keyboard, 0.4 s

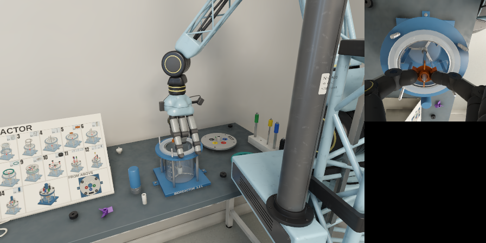R -28 365 744, -2 100 -2, 35 -1 -94, 23, tips 0 -25 158, 30 111 167, 0 20 160, -30 113 167. Base. Camera 535, -1 37 93, 100 4 0

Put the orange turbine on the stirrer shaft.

> f17 s1 x15
